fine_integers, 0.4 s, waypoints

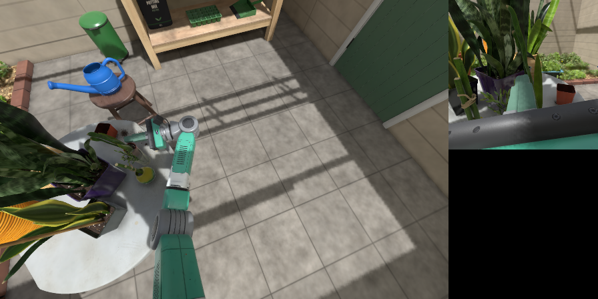R 469 365 725, -30 95 7, 93 28 21, 0. Camera 256 3 1222, 36 2 -93, 5 -100 0
46944,36467,72459,-8105,-14056,-11693,0

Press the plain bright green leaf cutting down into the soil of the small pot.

46566,37864,72063,-8100,-14052,-11692,0
